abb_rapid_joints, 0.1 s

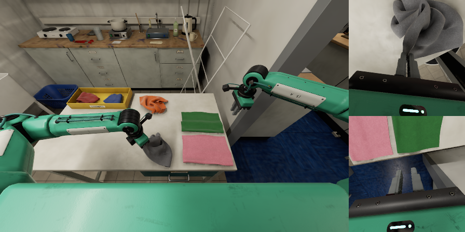R joints 84 61 -88 112 -95 88 -40, 535 -319 1045, 1 -1 -100, 100 0 1, 20. L joints 66 48 -88 132 67 -89 41, 386 166 954, 0 0 -100, -69 -72 0, 4. Torso joints 732. Base. Head 0 52. Camera 130 -1 1516, 62 0 -79, 0 -100 0
T_ROB_R: MoveAbsJ [83.9,61.2,-88.2,111.8,-94.8,87.6,-39.5], vmax, fine, tool0;
T_ROB_R: g_MoveTo 19.5;
T_ROB_L: MoveAbsJ [66.0,47.8,-88.2,132.4,67.3,-88.8,40.7], vmax, fine, tool0;
T_ROB_L: g_MoveTo 4.3;
Set_torso [732.2];
Set_base [0.0,0.0,0.0];
Set_head [-0.1,51.6];

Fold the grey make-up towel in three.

T_ROB_R: MoveAbsJ [83.9,61.2,-88.2,111.8,-94.9,87.6,-39.5], vmax, fine, tool0;
T_ROB_L: MoveAbsJ [69.8,47.8,-86.0,132.8,72.7,-91.0,40.7], vmax, fine, tool0;
T_ROB_L: g_MoveTo 0.0;
Set_base [0.0,-0.2,0.0];
Set_head [0.0,51.6];
